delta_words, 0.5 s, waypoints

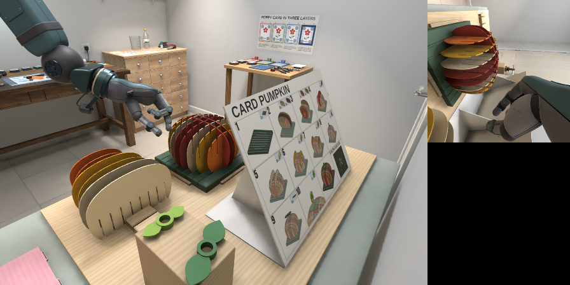R -112 227 486, 57 64 -52, 75 -13 65, 3, tips 15 34 124, 16 60 125, 6 43 74. Base. Camera 1246, 1 47 88, 100 -1 0

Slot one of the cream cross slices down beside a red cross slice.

R left 15 up 1 near 26 cw 2 open 1t500500500i500500500m500500500 B500500500
